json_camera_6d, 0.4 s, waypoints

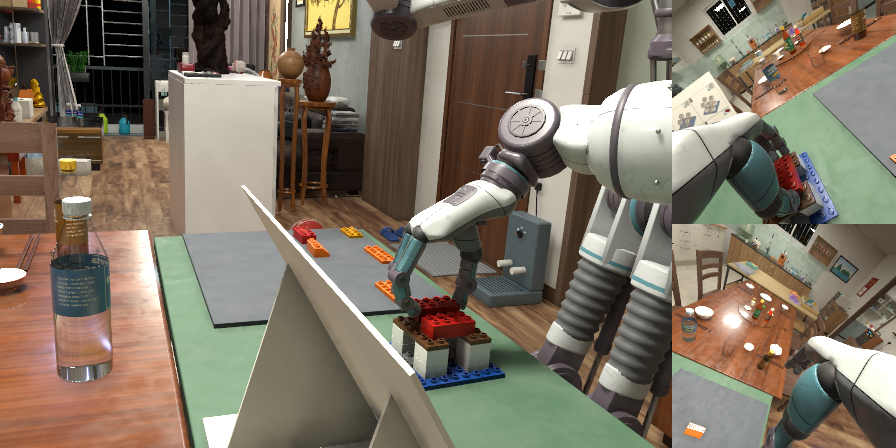R -88 -435 1210, -5 97 25, -98 0 -19, 119, tips 21 -14 152, 30 130 154, 6 130 155. L 135 100 891, -7 97 24, 92 -3 38, 57, tips 22 -19 153, 34 -97 155, 9 -97 154. Camera 398, 5 -97 -25
{"right": {"position": [-0.088, -0.435, 1.210], "rotation": [0.182, 0.257, -0.949, -0.982, 0.002, -0.187], "gripper": 0.119, "thumb": [0.021, -0.014, 0.152], "index": [0.030, 0.130, 0.154], "middle": [0.006, 0.130, 0.155]}, "left": {"position": [0.135, 0.100, 0.891], "rotation": [-0.377, -0.247, 0.893, 0.924, -0.031, 0.382], "gripper": 0.057, "thumb": [0.022, -0.019, 0.153], "index": [0.034, -0.097, 0.155], "middle": [0.009, -0.097, 0.154]}}

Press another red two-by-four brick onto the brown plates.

{"right": {"position": [-0.088, -0.435, 1.210], "rotation": [0.182, 0.257, -0.949, -0.982, 0.002, -0.188], "gripper": 0.119, "thumb": [0.021, -0.014, 0.152], "index": [0.030, 0.130, 0.154], "middle": [0.006, 0.130, 0.155]}, "left": {"position": [0.137, 0.103, 0.884], "rotation": [-0.370, -0.247, 0.895, 0.926, -0.029, 0.375], "gripper": 0.043, "thumb": [0.023, -0.050, 0.146], "index": [0.033, -0.081, 0.152], "middle": [0.008, -0.081, 0.150]}}
